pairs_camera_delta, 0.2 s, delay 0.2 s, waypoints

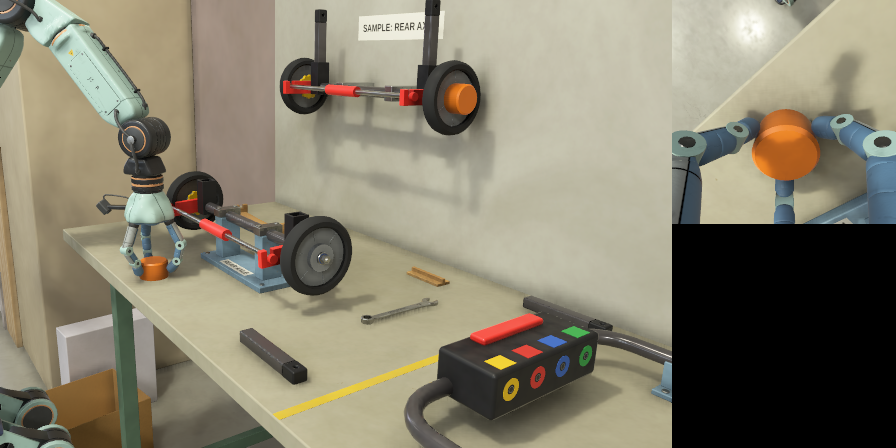R -363 80 1225, -2 97 25, 55 -20 81, 53, tips 0 -32 147, 31 18 146, -31 18 146. Base. Camera 422, 2 -97 -25

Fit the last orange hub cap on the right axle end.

position x=+1 y=+0 z=+0 rotation rx=-0.3 ry=+0.0 rz=-0.4 grip=-19 thumb thumb_x=+0 thumb_y=+32 thumb_z=-16 index index_x=-38 index_y=-22 index_z=-23 middle middle_x=+39 middle_y=-23 middle_z=-23 | base forward=+0 left=+0 turn_left=-0.1
